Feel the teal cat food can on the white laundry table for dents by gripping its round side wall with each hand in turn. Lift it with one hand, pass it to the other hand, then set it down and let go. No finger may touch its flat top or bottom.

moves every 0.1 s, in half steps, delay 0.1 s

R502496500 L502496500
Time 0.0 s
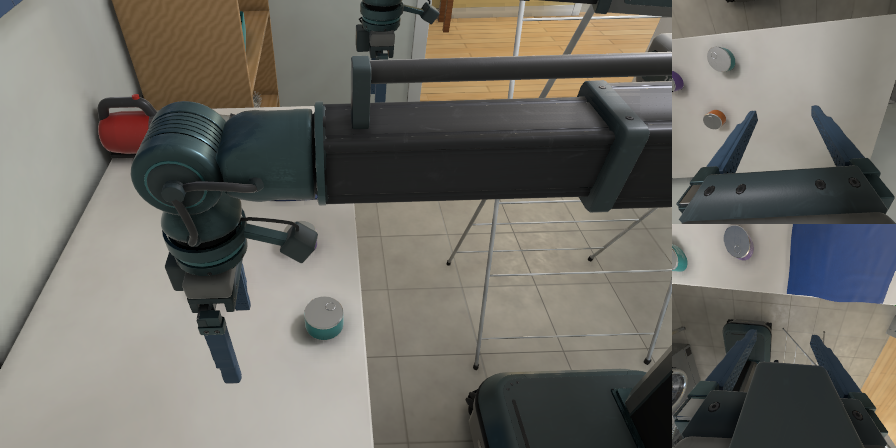C544 R517615448501600500498500600080e541552442 L469615323500600500502500400080e495552323

R502496496 L504496502502498502500
R500496492496498502500 L504496506502494502500
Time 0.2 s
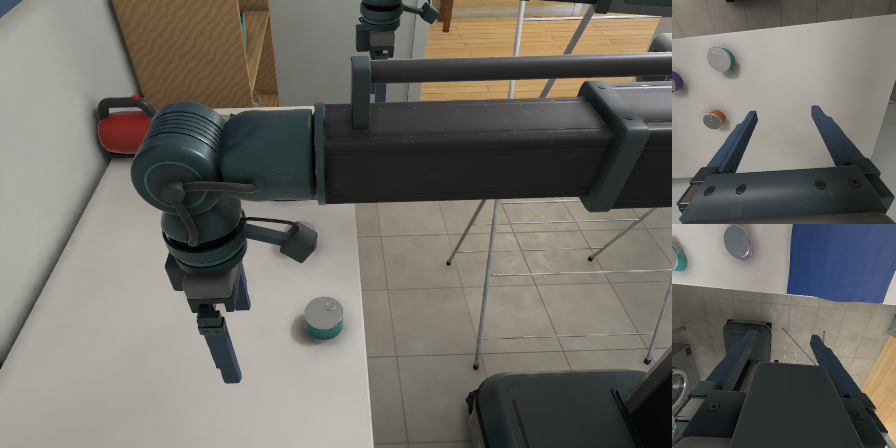C544 R517615448501600500498500600080e541552442 L469615323500600500502500400080e496552323

R500496482492496506500 L508496512506488504500
R497496472490494508500 L512496520510480506500
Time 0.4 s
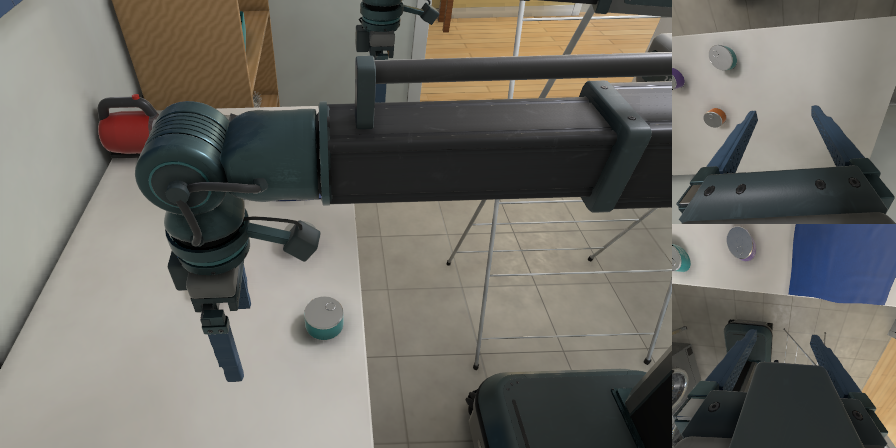C544 R516615446499600497496503600080e542552442 L469615324498600502506502400080e497552323

R495494458486492512500 L519494526516470508500
R493490446480492516500 L521492534522462510500
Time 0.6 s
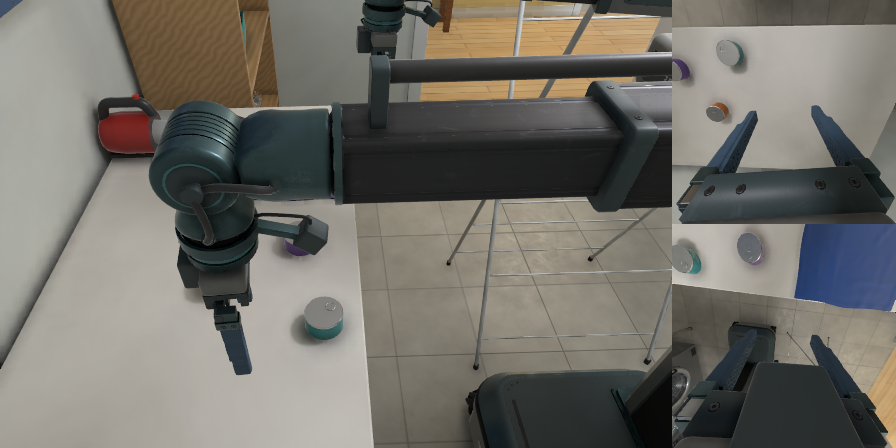C544 R515615442495600492493507599080e543552441 L471615327495600507517507402080e500552322

R491486436476490521500 L525488541526454509500
R490480430474488523500 L527482547530446507500
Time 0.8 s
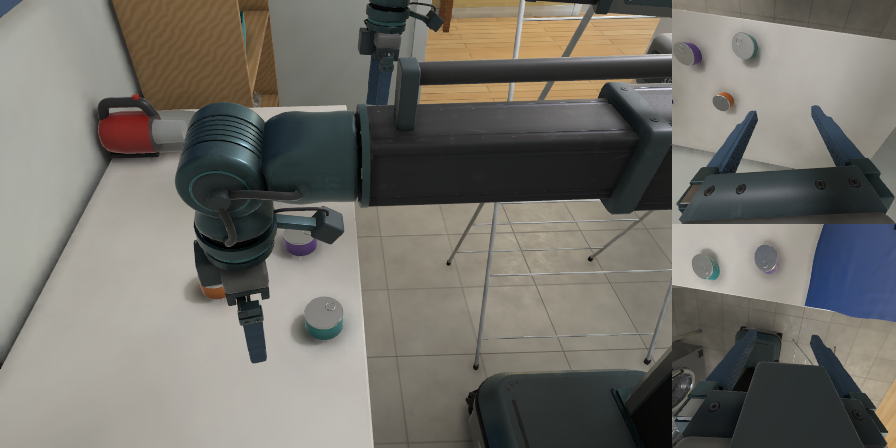C544 R514614436488598484489515598080e546552440 L473614331490598515532517407080e506552322

R490474426473488525500 L529478549536442505500
R490468426471490527500 L529474549538442505500
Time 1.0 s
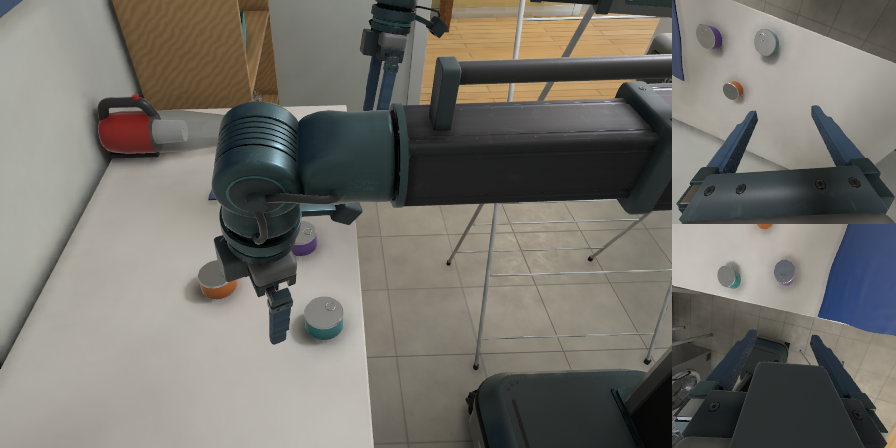C544 R513612428481595473483523596080e550552438 L476612337484596524551529419080e513552321

R490464430471492527500 L529470547540442501500
R492458432473492527500 L529466545542442499500
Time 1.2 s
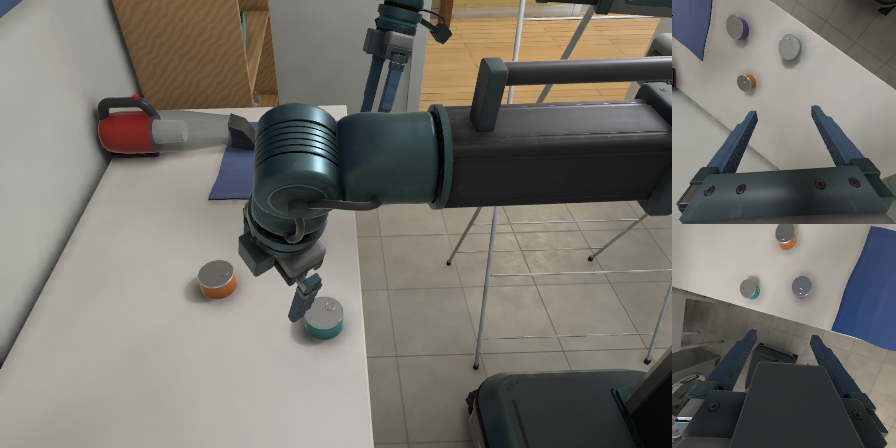C544 R512608420473589463477532592080e553552437 L479610342477591534566540437080e520552321

R495454436475492527500 L529462541542444495500
R495448438473494527500 L531458539546444493500
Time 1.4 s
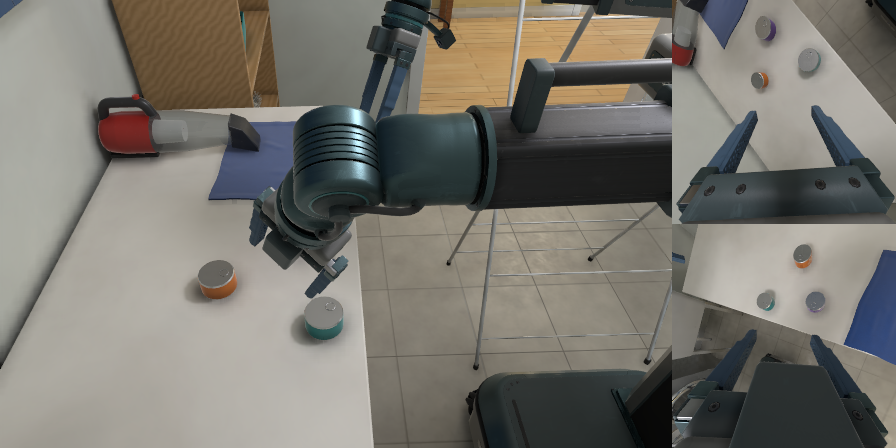C544 R511604413466582454471537588080e557552436 L482606346470586542578547458080e527552321

R497444442473496527500 L531454537548444491500
R497442446475498529500 L531454533550446489500
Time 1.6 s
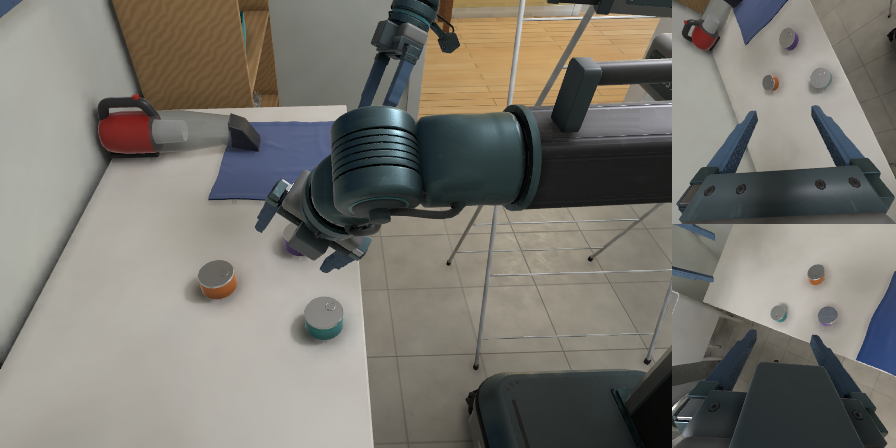C544 R510599407460574446466543584080e560552435 L485602350464579549585549484080e534552320

R499438450475498529500 L531450531552446487500
R501436454475500527500 L531448527552448485500
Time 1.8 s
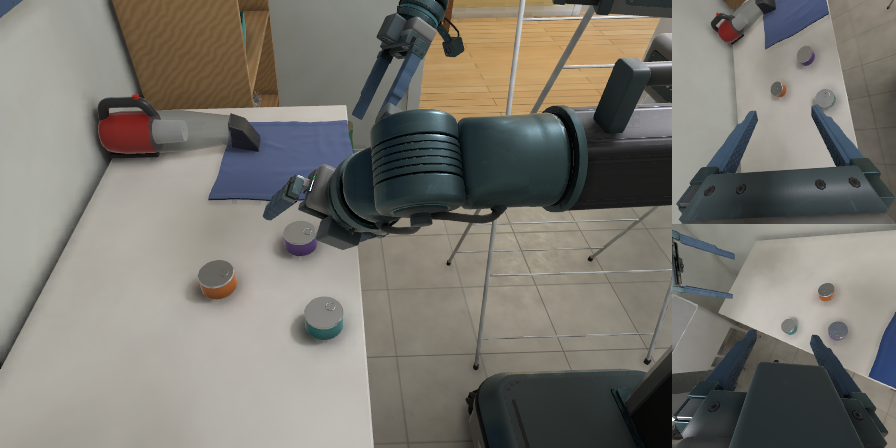C544 R510593402453564439461546580080e564553434 L488597354457571555588546510080e541553320

R503434460475502525500 L533446523552452483500
R503434466477502525500 L532446519552456483500
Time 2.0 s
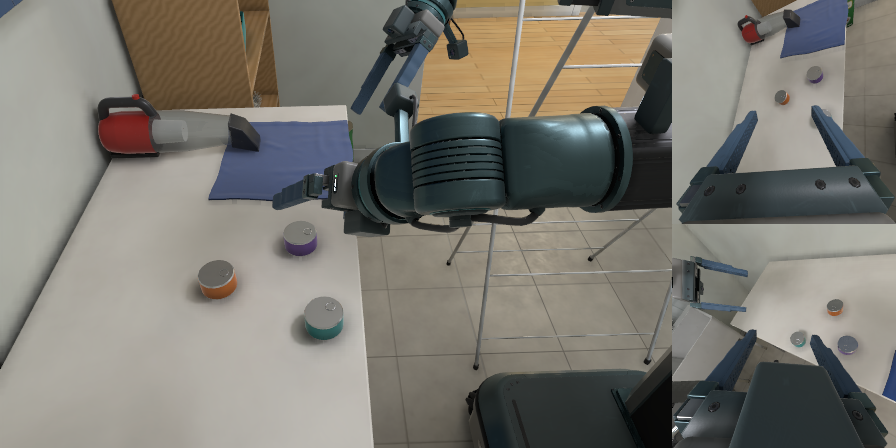C544 R510586397447554434457550575080e567552433 L491592356451563560587536534080e548552320

R503438472478502522500 L528450513548460483500
R506446478482504518500 L524458509544466485500
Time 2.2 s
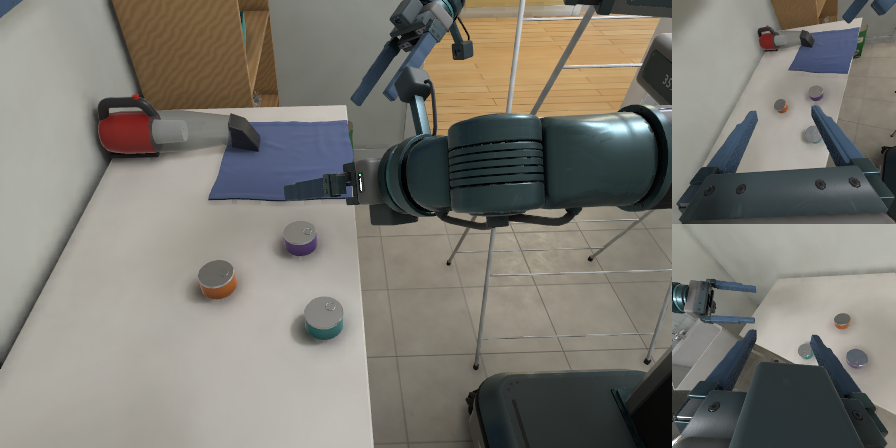C544 R510580394443544431454552572080e570552432 L494587358445556563582522552080e555552320

R506456484486504514500 L520464508536474487500
R506464490488502512500 L518470506528480491500
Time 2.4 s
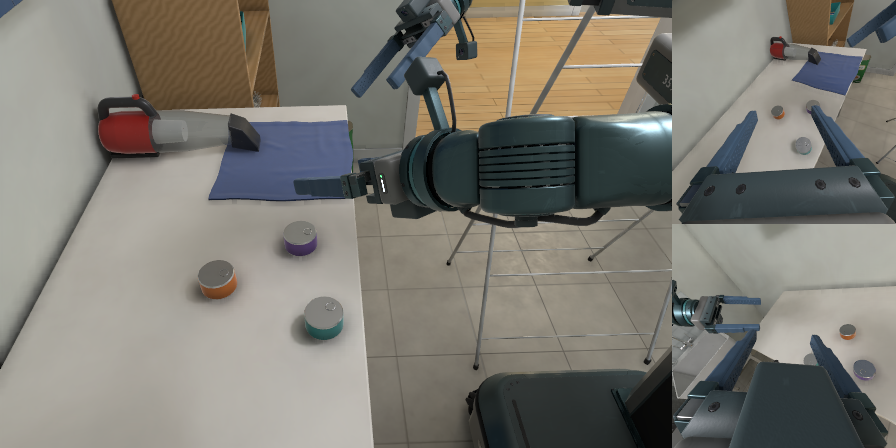C544 R510576393439537430452553570080e573552431 L496584359442550564577510563080e559552320

R504472494492502508500 L514478502520486494500
R504480496494502506500 L510486502514492496500
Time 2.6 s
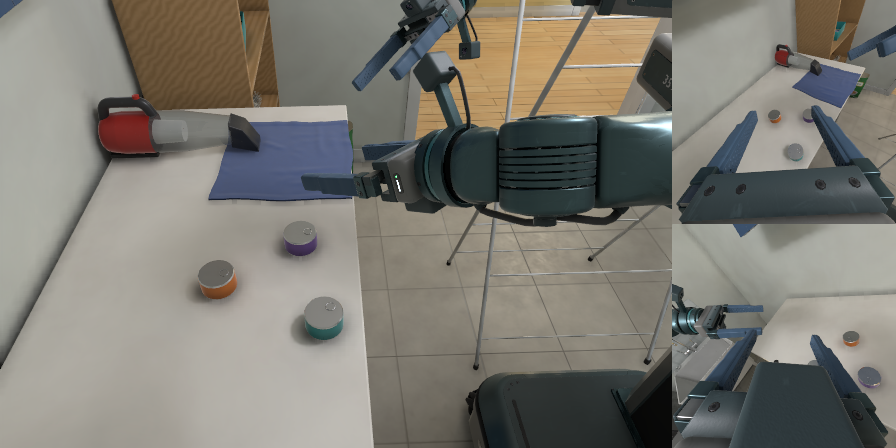C544 R511573392438533429451554568080e574552431 L498582359439547564574503567080e562552320

L504490500508496498500
R502494498
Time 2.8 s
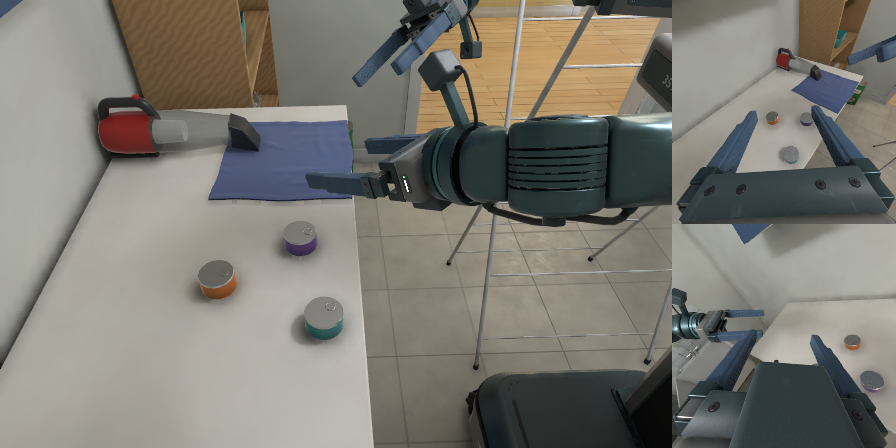C544 R511572392437531429450554568080e575552430 L498581359439545565573500569080e563552320

hold
hold
hold
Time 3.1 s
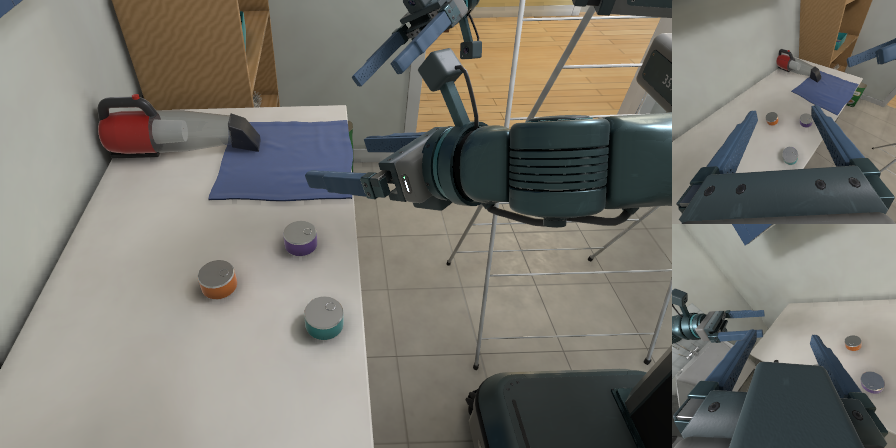C544 R511572391437531429450554568080e575552430 L498581359439545565573500569080e563552320

hold
L504498500
R504496500
L504498500
R504496500500500500500
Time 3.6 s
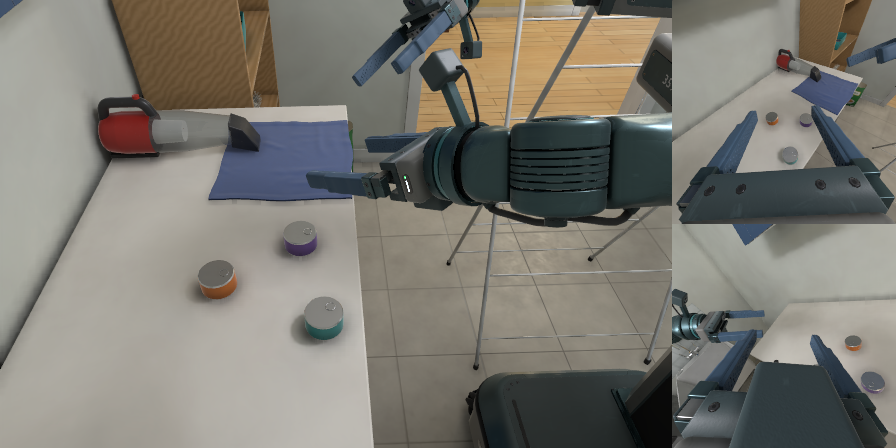C544 R511572391437531429450554568080e575552430 L498581359439545565573500569080e563552320

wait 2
R502498500
R502502500 L504502500
R502510500e500512500 L504508500e502512500
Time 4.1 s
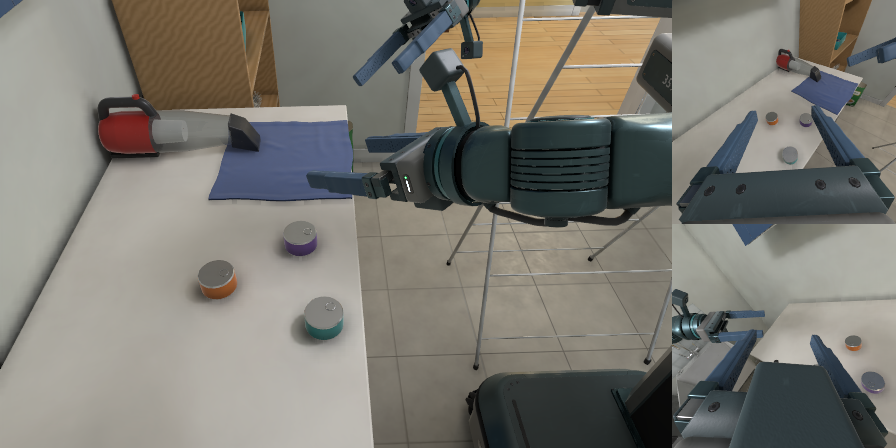C544 R511572391437531429450554568080e575553430 L498581359439545565573500569080e563553320

R504518500e500522500 L502518500e500522500
R504526500e500530500 L500526500e500530500
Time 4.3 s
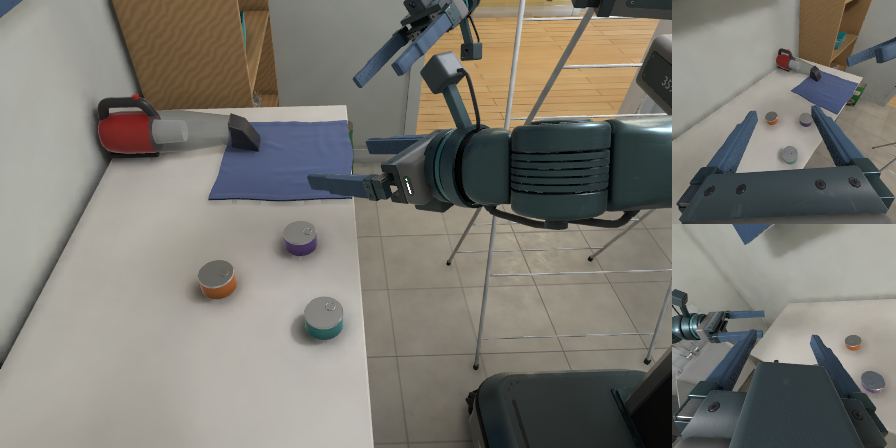C544 R511574392437531429450554568080e575555430 L499582359439545565573500569080e563555320

R502532500e500536500 L502534500e500536500
R502540500e498540500 L502540500e500540500
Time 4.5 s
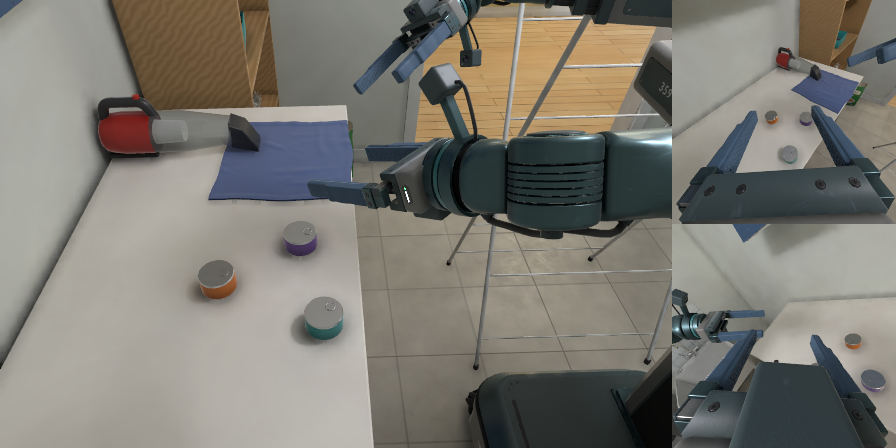C544 R511577392437531429450554568080e575558430 L498586359439545565573500569080e563558320

R502546500e498544500 L502546500e498544500
R502554500e498546498 L502554500e498546502
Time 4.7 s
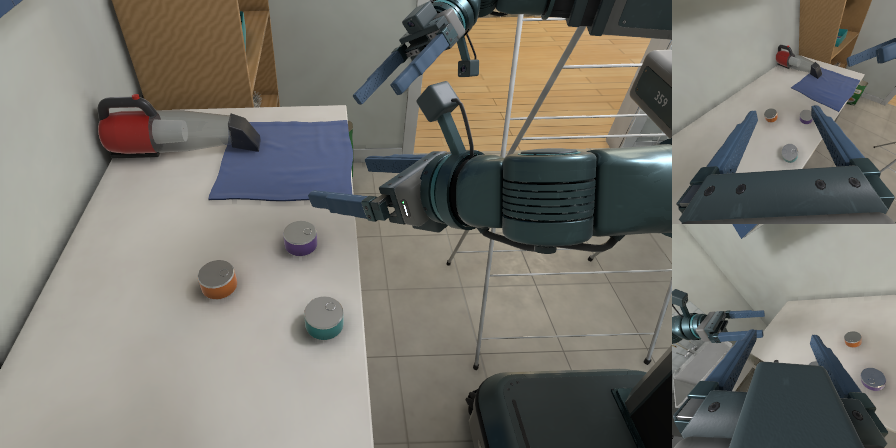C544 R511582392437531429450554568080e575563430 L498590359439545565573500569080e563563320

R502554500e498544498 L502554500e498544502
R502550498498500502500e498546498 L502552500e498546500
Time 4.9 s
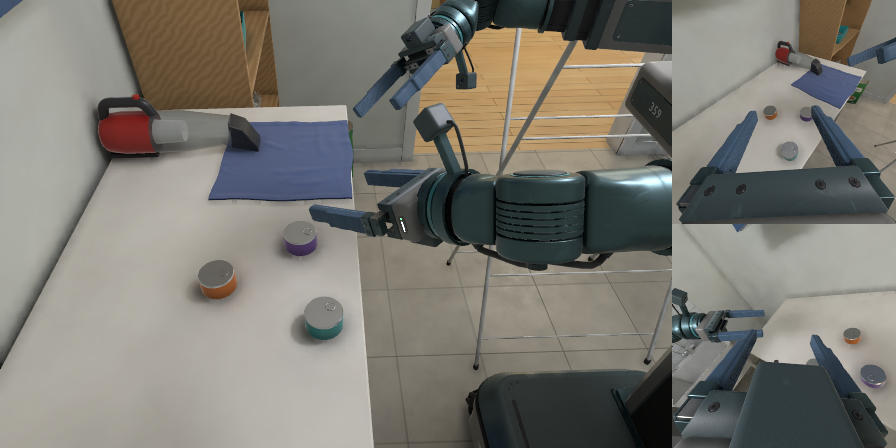C544 R511587392437532429451554568080e575568430 L498596359439546564573500569080e563568320

R502546498e500544500 L502546500e500544500
R502548500e500544500 L504548500e500544500
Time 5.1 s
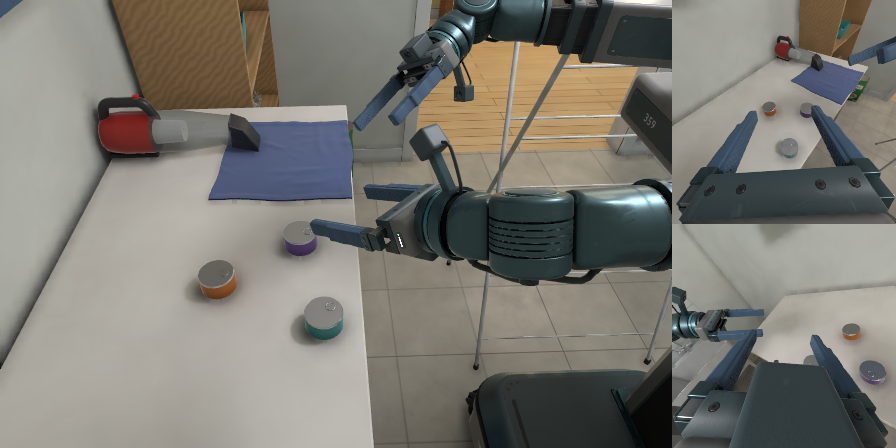C544 R511592391437532429451554568080e575573430 L498601359439547564573500569080e563573320

R502548500e500544500 L502548498e500544500
R502546500e500546500 L502546500e500546500
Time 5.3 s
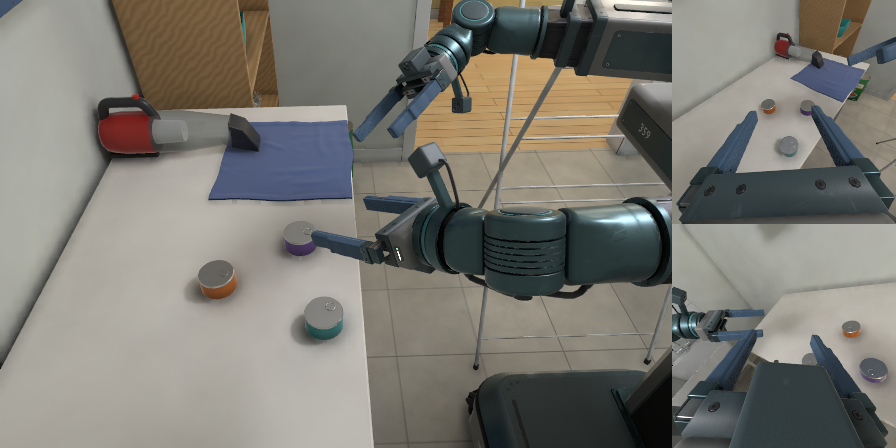C544 R511597391437532429451554568080e575578430 L499606359439547564573500569080e563578320

R502546500e500546500 L502546500e500546500
R502546500e500544500 L502546500e500544500
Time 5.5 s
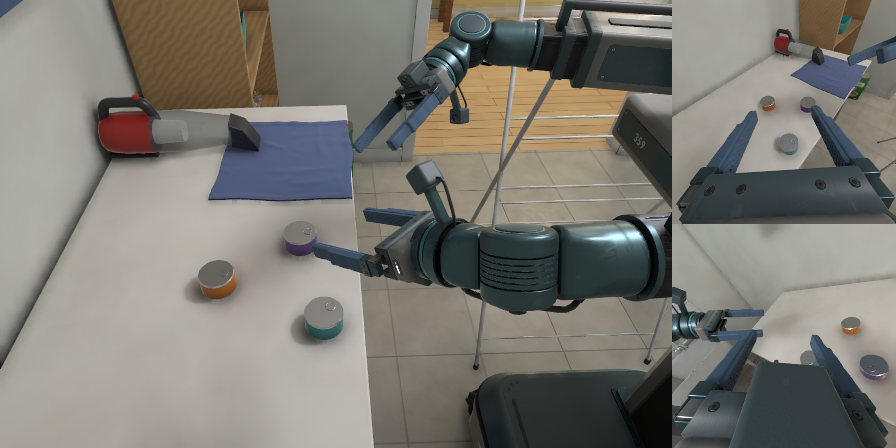C544 R511602391437532429451554568080e575583430 L498611359439546564573500569080e563583320

R502548500e500544500 L502548500e500544500
R502548500e500544500 L502548500e500544500
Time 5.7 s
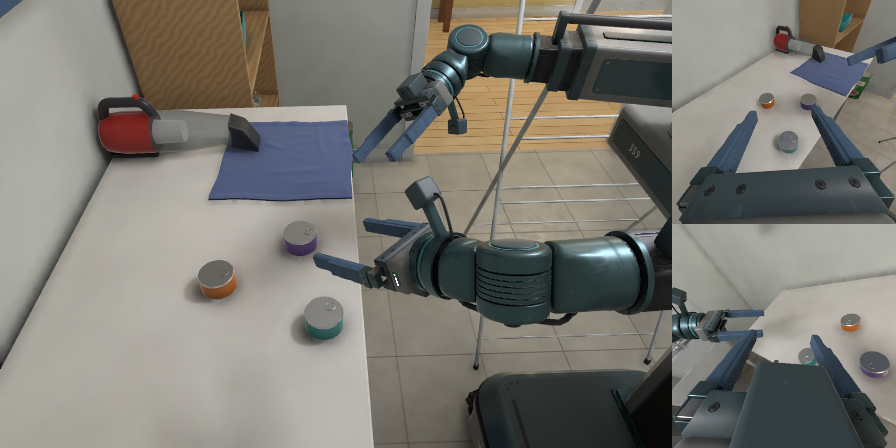C544 R511607391437532429451554568080e575588430 L498616359439546564573500569080e563588320

R502548500e500546500 L502548500e500546500
R502548500e500546500 L502548500e500546500
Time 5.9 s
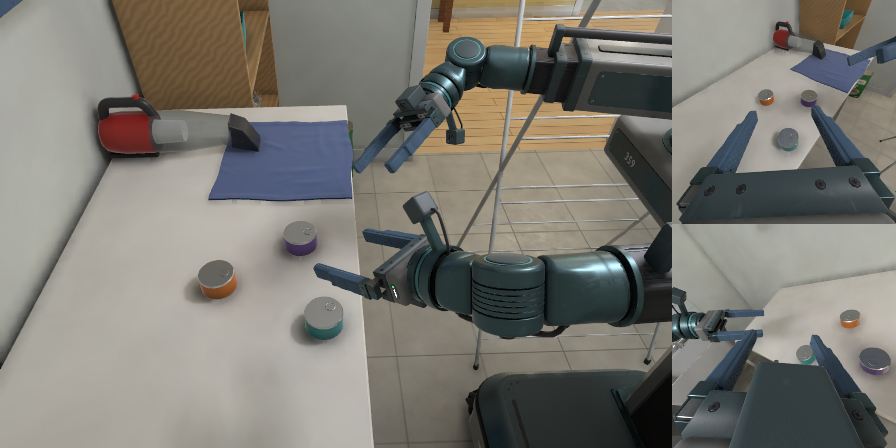C544 R511612391437532429451554568080e575593430 L499621359439546564573500569080e563593320

R502548500e500544500 L502548500e500544500
R502548500e500544500 L502548500e500544500
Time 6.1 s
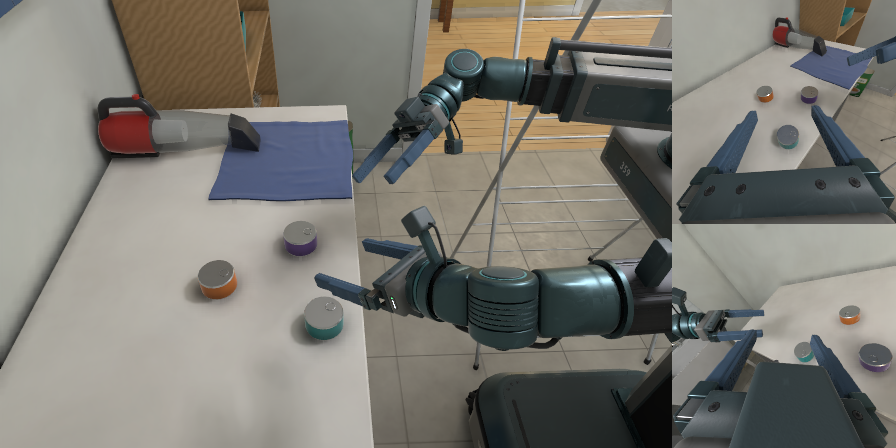C544 R511617391437532429451554568080e575598430 L498626359439546564573500569080e563598320

R502548500e500544500 L502548500e500544500
R502546500e500546500 L502548500e500546500
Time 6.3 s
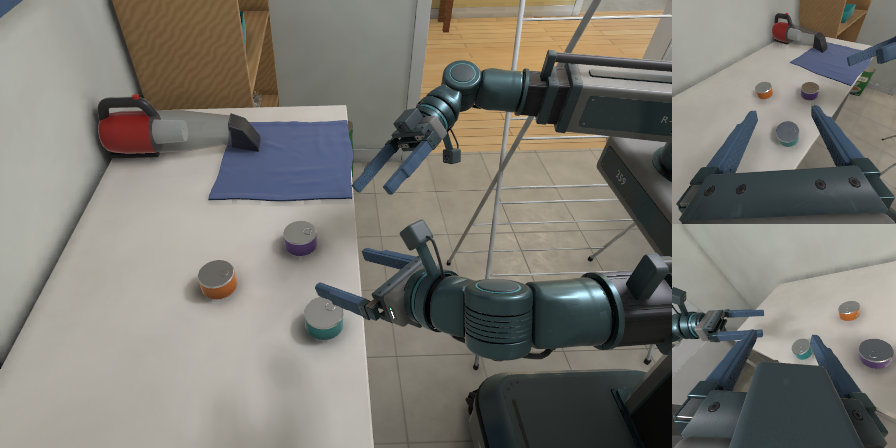C544 R511622391437532429451554568080e575603430 L499631359439547564573500569080e563603320

R502548500e500546500 L502548500e500546500
R502550500e500544500 L502548500e500544500
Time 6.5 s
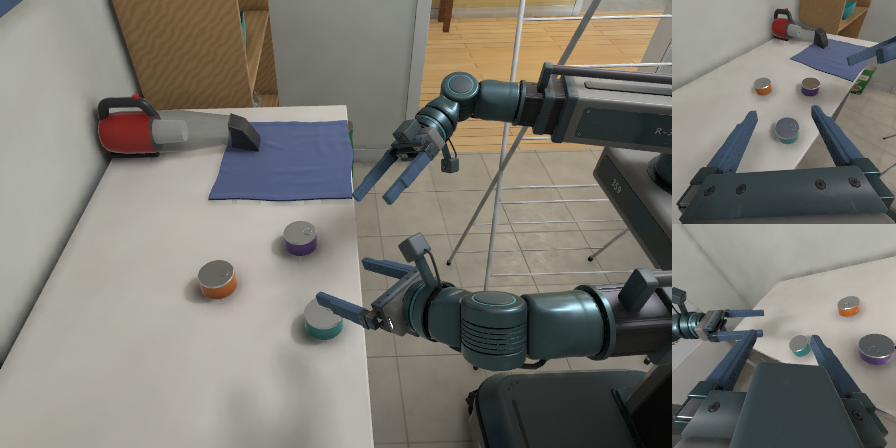C544 R511627391437532429451554568080e575608430 L499636359439546564573500569080e563608320

R502550500e500544500 L502550498e500544500
R502548500e500546500 L502548498e500546500
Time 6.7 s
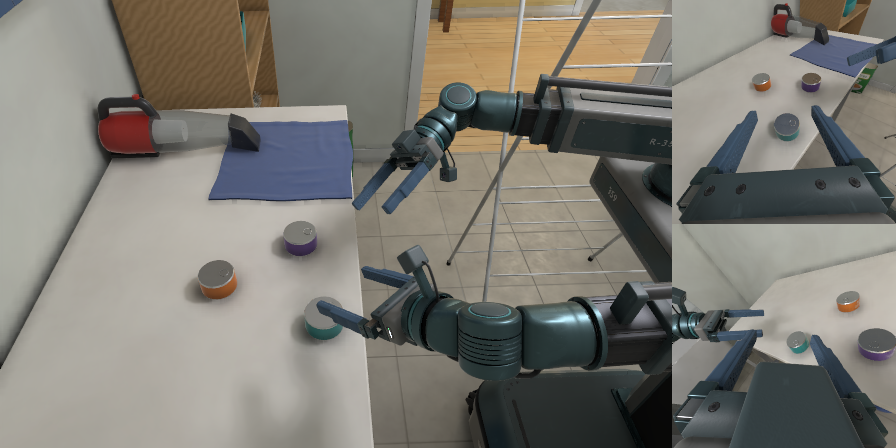C544 R511633392437533429451554569080e575613430 L499641359439547564573500569080e563613320

R502546500e500544500 L502548500e500544500
R502546500e500544500 L502546500e500544500
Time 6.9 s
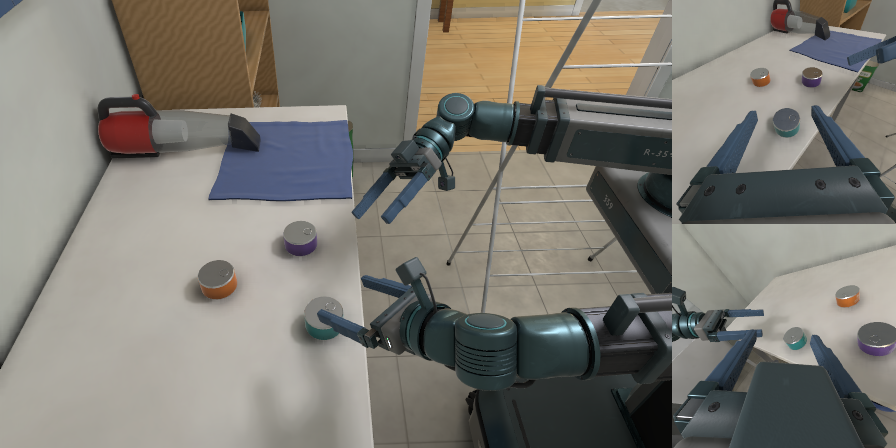C544 R511637392437532429451554568080e575618430 L499646359439547564573500569080e563618320

R502548500e500546500 L502548500e500546500
R502546500e500544500 L502546500e500544500
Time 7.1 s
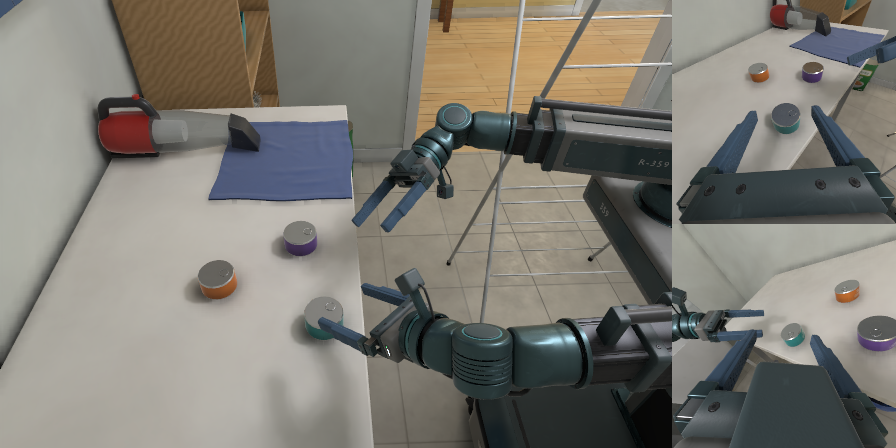C544 R511642392437532429451554568080e575623430 L499651359439546564573500569080e563623320

R502542500e500544500 L502542500e500544500
R502534500e502544502 L502534500e502544498
